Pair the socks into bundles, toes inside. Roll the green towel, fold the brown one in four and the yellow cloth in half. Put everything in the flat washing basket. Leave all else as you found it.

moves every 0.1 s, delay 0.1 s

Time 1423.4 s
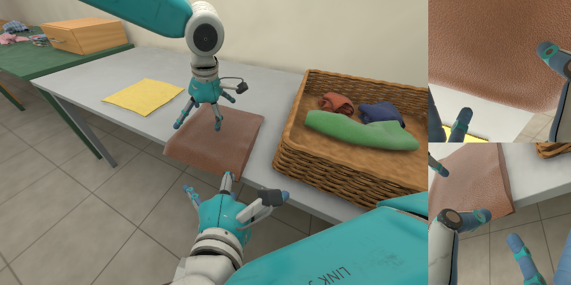C546 R507571288522547585508586450028t500479623i596500609m500520623r405500610e563526259 L492566343500598517554515417096t500554623i596500609m500445623r404500609e428482314 E513546

L479496495510506501500t500490500i497500503m500513500r501500501
L477497493511507501500t500498500i501500500m500505500r500500499
L475497492511507501500t500496500m500505500
L474498491511507501500t500502500i501500499m500505500r499500499e475494497
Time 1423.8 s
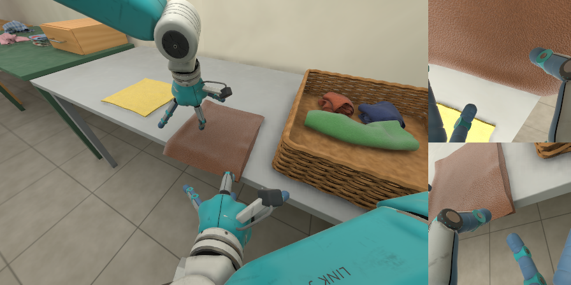C546 R507571288522547585508586450028t500479623i596500609m500520623r405500610e563526259 L483565341500595530548526416080t500547623i595500609m500454623r405500609e420480314 E513546

L474498491511507501500t500493500i498500501m500516498r501500500e476495496
L475498490511507501500t500497500i501500499m500505500r497500497e476497495
L475499488511506501500t500492500m500505500r497500497
L477499487511506501500m500501501
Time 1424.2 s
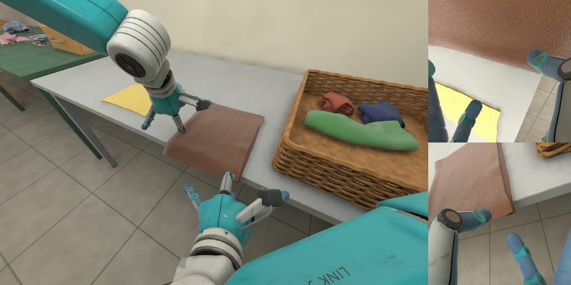C546 R507572288522547585508586450028t500479623i596500609m500520623r405500610e563526259 L471564337504588547537543418068t500543623i593500611m500463623r408500612e407478311 E513546

L480499487511507501500t500492500m500504500
L484499487511507501500t500495500m500505500
Rt500499500m500502500 L487499486511507501500t500495500m500505500
R500500500501499500500 L491501484512508501500t500495500m500505500
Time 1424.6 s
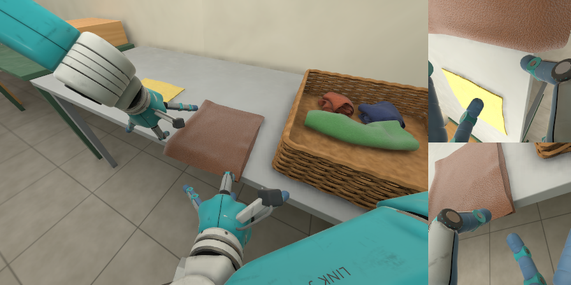C546 R507571288522547585508586450028t500479623i596500609m500520623r405500610e563526259 L463564332508579560529556422056t500536623i595500610m500466623r408500612e399481308 E513546

R499502500502498500500t500498500m500502500 L492505483513508501500t500495500m500504500
R499504501503498500500 L494508483514508500500t500495500m500503500e496518494
R498506502502497500500t500498500m500502500 L495510482514508500500t500495499i501500499m500508498r497500497e498521493
R498508503502497500500 L495512483514509501500t500487495i499500501m500519493r499500499
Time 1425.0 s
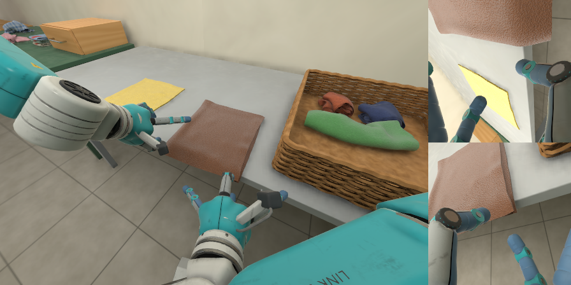C546 R507573289520545587509588453031t500478623i596500609m500522623r405500610e563526258 L460566326514568572520569431047t500530623i595500610m500470623r408500612e397487306 E513546

R497508504503498500500t500498500m500502500 L496514485514509501500t500497500i502500498m500502500r496500497
R497508503503498500500 L498514488514508501500t500496499i501500499m500504499r497500497
R498508503502497500500 L499514490513508501500t500503503i502500498m500494504r495500496
R497508503502497501500 L502514492511507501500t500499500m500503500r497500497e507519494
